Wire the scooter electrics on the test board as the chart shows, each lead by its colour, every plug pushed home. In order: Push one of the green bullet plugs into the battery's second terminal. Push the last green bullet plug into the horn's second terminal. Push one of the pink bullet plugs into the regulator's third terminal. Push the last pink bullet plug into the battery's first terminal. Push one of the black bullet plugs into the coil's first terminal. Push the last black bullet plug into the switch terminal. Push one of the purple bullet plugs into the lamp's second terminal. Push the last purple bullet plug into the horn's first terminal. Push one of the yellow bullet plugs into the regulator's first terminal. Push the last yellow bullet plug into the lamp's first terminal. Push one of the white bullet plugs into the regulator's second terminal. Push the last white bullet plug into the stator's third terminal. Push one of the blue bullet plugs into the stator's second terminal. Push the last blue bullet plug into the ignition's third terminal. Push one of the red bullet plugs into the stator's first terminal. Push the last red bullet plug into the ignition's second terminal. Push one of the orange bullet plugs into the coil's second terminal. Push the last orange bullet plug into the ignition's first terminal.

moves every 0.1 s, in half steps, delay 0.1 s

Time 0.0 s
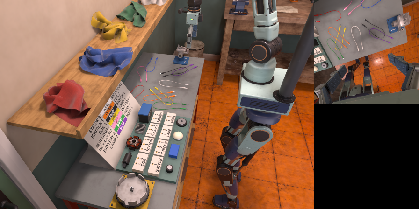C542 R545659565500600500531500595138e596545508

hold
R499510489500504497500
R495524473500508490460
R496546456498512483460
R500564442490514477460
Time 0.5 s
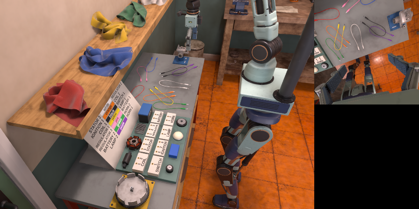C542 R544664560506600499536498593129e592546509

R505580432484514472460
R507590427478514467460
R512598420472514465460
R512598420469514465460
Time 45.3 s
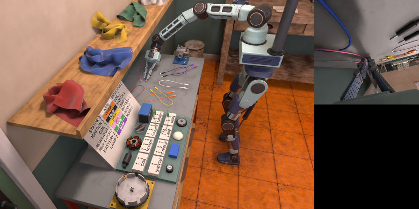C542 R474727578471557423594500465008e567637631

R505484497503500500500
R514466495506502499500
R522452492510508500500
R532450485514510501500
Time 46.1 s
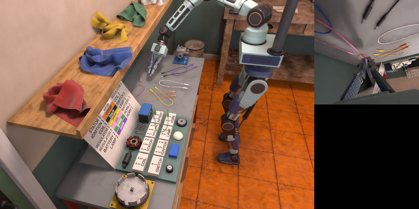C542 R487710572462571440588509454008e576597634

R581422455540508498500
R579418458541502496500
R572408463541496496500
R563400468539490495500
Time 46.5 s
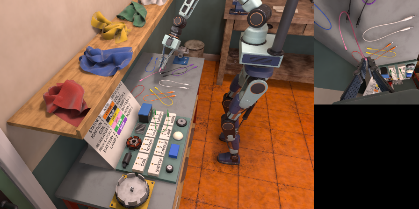C542 R504692563459584465586523455008e587562605

R553390475536482493500e596406349
R544384479532474492500
R540384481530468491500
R537384473529460489500
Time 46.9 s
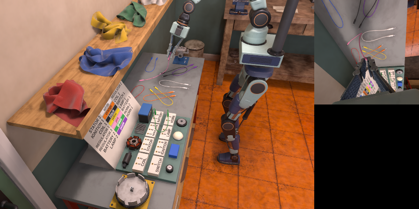C542 R516669558465592482592530475008e608546581

R535390459524454489500
R535400446520452488500
R536414429519450489500
R538428413516448490500
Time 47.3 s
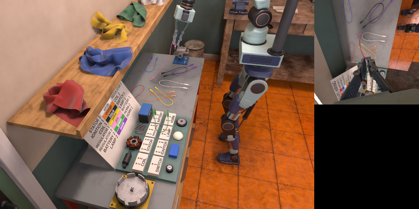C542 R524646549476596488596525511008e618542578

R541442400514448488500
R540452391513450490500
R540464387509454492500
R539472386508456493500
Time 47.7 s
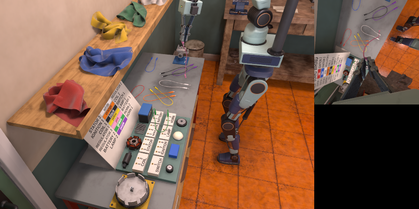C542 R533634527486599492586516548008e616543573

R539480386508458493500
R541486382507460495500
R539490383507464495500
R540492381504464495500
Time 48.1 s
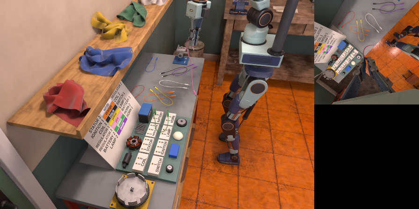C542 R542629502492600495568509573008e608547564

R540498381504464495500
R539500383505466497500
R540502381505468497500
R537506384502470497500
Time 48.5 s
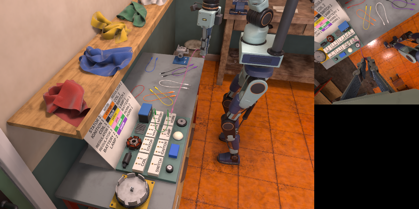C542 R550629476497600498547503588008e599556549

R532506401502474497500
R526504424501480498500
R519504446500486500500
R512502466500490500500
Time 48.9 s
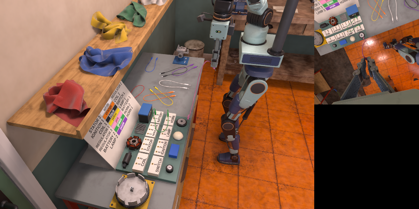C542 R557630456499600501530500595008e597566534

R505502484
hold
hold
hold
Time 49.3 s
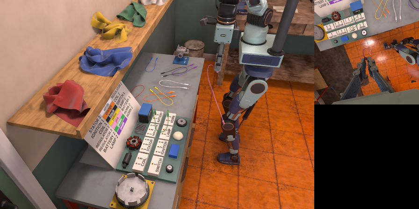C542 R559630453499600501527500596008e596568532

hold
hold
hold
hold
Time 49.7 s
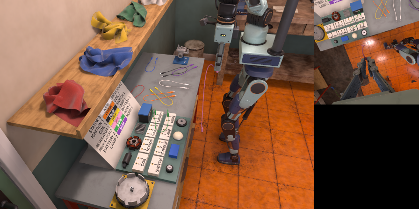C542 R558630453499600500527500596008e596568532

hold
hold
hold
hold
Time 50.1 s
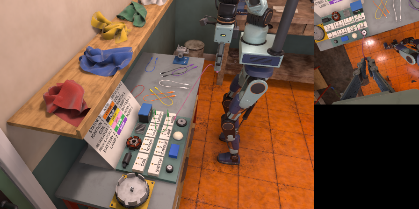C542 R558630453499600501527500596008e596568532

hold
hold
hold
hold
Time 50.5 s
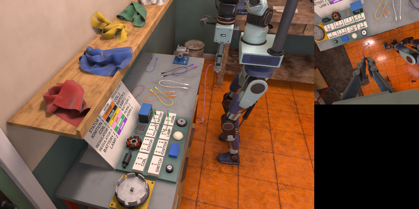C542 R559630453499600501527500596008e596568532

hold
hold
R500520500505494507500
R497544500512490514500
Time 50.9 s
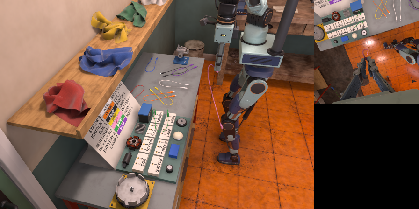C542 R558630453499600501527500596008e597568532

R494568501516486522500
R488584503518482529500
R477598507517482536500e515506481
R464606507516484538500
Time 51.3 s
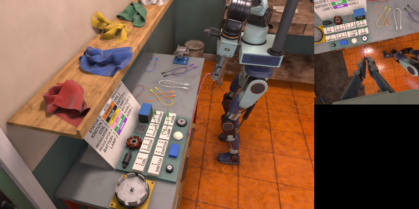C542 R556646454480597512517491598008e600569527

R448604505512486537500
R434596504507490533500
R419582505503496528500
R408572507500500523500
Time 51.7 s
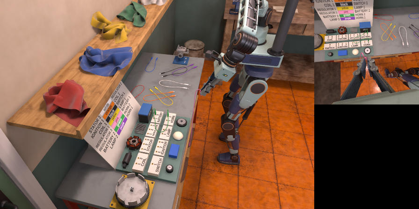C542 R544668455455588517511487598008e600576520

R398560507495502519500
R391550506493504515500
R385540507493506509500
R383536507491508508500
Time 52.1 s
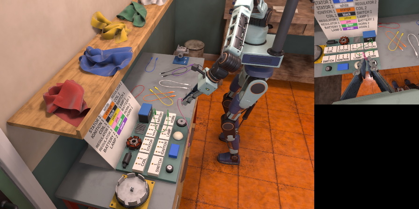C542 R523681456445582517515490598008e593588516

R384536505489510507500
R387542508491510505500
R399560505492508504500
R418576504492506504500
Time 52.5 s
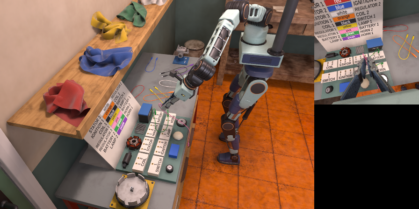C542 R498690457444581516523496597008e583608515

R448578502493504505500
R474570500
R493550499
R497534500
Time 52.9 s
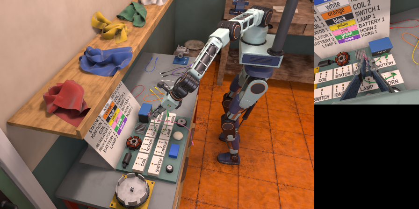C542 R489706458443581515525499597008e581624513

R499516502
R500506500
hold
hold
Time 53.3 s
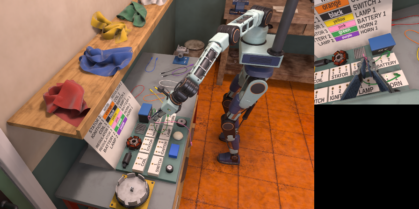C542 R489709458442580515525500597008e581626513

hold
hold
hold
hold
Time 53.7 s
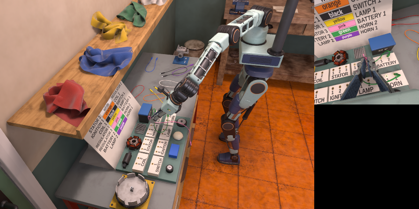C542 R489709458443580515525500597008e581626513

hold
R499506502497500500500
R500512503493500502500
R502514504
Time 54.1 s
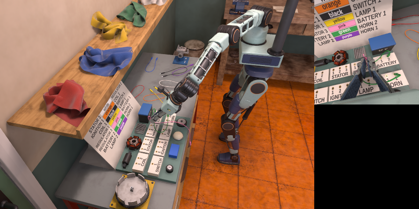C542 R489710458442580514525501597008e581624514

R502510501
R500510500
R500512500
R501512498
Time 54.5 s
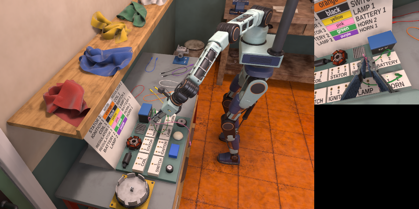C542 R489712458442580512525503597008e580624514

R501516498
hold
hold
hold
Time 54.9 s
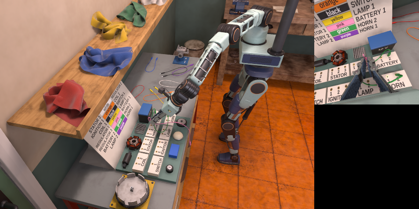C542 R489712458441580513525503597008e581625513

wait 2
R502506501
R503496500
R503494500
R503494500
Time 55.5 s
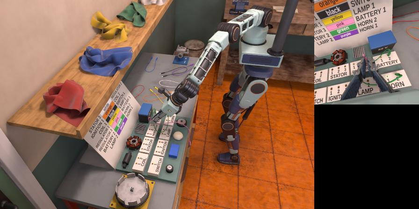C542 R490711458442580512525503597008e581623514

R503500500
R501504498
R500508500
R500510500
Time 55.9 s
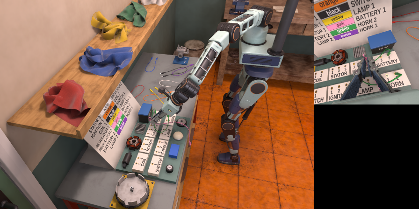C542 R490712458442580512525503597008e581623514

R500510500
R500514500
hold
hold
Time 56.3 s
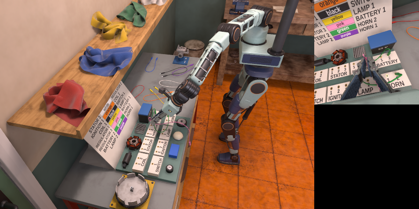C542 R490712458441580513525503597008e581624513

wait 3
R502504501
R502496501e491490508
R499494502
R496494502
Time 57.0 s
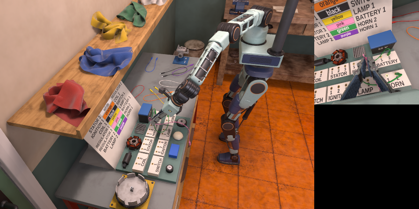C542 R490712458442580513525503597008e580623514

hold
R498504499
R498508499
R500510500
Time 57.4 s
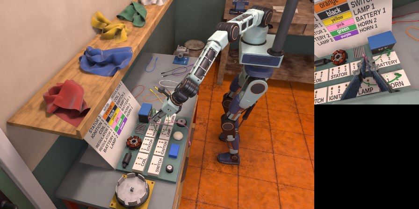C542 R490712458442580512525503597008e580624514

R500510500
R500514500
hold
hold
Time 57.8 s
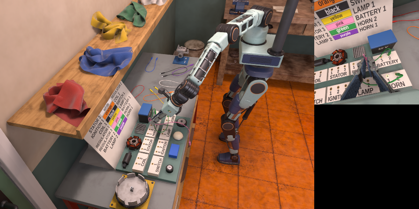C542 R490713458442580512525503597008e580625514

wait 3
R502512501
R502516501
R502520501
R502520501
